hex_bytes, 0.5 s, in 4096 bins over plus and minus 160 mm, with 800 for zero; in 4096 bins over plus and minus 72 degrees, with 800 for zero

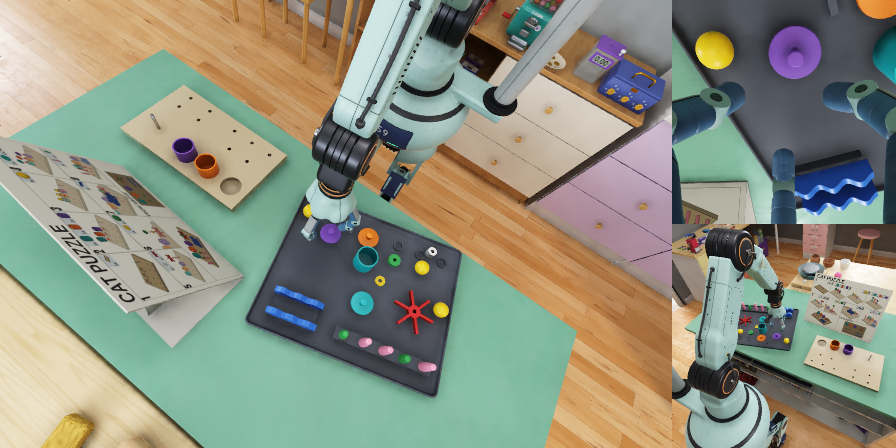R 63 588 275, 0 100 0, 32 0 -95, 59, tips 0 -38 147, 33 19 147, -32 18 147. Base. Camera 688, 13 90 42, 99 -14 0

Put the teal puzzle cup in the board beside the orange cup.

B5CBC889B7FB7F77F8951800800800800800800800800800800800800
